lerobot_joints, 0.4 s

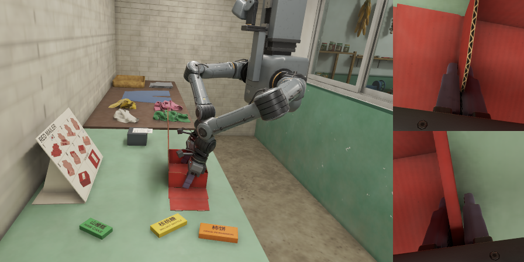R joints 91 -8 -123 92 -69 -19 20, 447 15 24, 36 -15 -92, -17 -98 9, 17. L joints 89 50 -122 108 -44 -23 -50, 492 256 19, 33 -6 -94, -19 -98 0, 7. Torso joints 735. Base. Camera 777 1309 643, -27 -91 -32, -96 26 7
{"right_j1.pos": 91.1, "right_j2.pos": -7.6, "right_j3.pos": -123.2, "right_j4.pos": 91.8, "right_j5.pos": -69.5, "right_j6.pos": -19.5, "right_j7.pos": 20.2, "right_grip.pos": 18, "left_j1.pos": 89.3, "left_j2.pos": 50.2, "left_j3.pos": -121.9, "left_j4.pos": 108.1, "left_j5.pos": -43.5, "left_j6.pos": -23.4, "left_j7.pos": -50.3, "left_grip.pos": 7, "t1.pos": 734.7, "forward.pos": 0.0, "left.pos": 0.0, "turn_left.pos": 0.0}

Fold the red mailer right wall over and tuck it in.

{"right_j1.pos": 90.1, "right_j2.pos": -9.6, "right_j3.pos": -125.0, "right_j4.pos": 90.5, "right_j5.pos": -70.3, "right_j6.pos": -21.4, "right_j7.pos": 21.2, "right_grip.pos": 14, "left_j1.pos": 88.9, "left_j2.pos": 50.0, "left_j3.pos": -122.1, "left_j4.pos": 108.1, "left_j5.pos": -43.2, "left_j6.pos": -23.8, "left_j7.pos": -50.2, "left_grip.pos": 18, "t1.pos": 732.6, "forward.pos": 0.0, "left.pos": 0.0, "turn_left.pos": 0.0}
